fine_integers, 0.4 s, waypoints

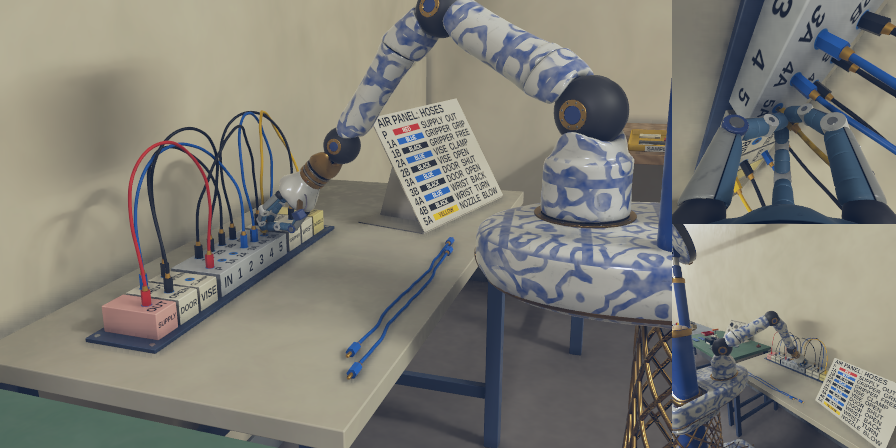R 694 -203 79, 70 -8 -71, 71 -9 70, 2, tips 0 -3 140, 11 3 144, -11 3 144. Base. Camera 110 1279 530, 27 -92 -27, -96 -27 -3
69352,-20287,7939,18534,16437,6739,157,0,-328,14041,1085,275,14413,-1144,323,14408,0,0,0

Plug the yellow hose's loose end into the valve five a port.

69191,-20179,6909,19021,16889,6196,1809,0,968,13129,-1817,-1024,12009,1749,-980,12011,0,2,0
